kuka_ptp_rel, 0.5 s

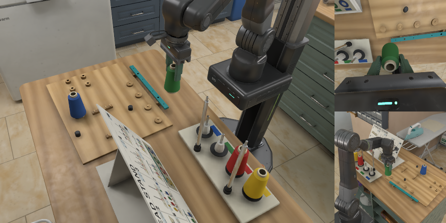R joints -15 21 93 -1 66 17, 482 47 191, 1 -1 -100, -3 -100 1, 45. Torso joints 464. Base. Camera 902 659 764, -38 -58 -72, -86 52 4

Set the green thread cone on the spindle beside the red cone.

PTP_REL {A1 -16.28, A2 -0.15, A3 -2.44, A4 -0.13, A5 2.64, A6 17.33}
GRIP(40.2)
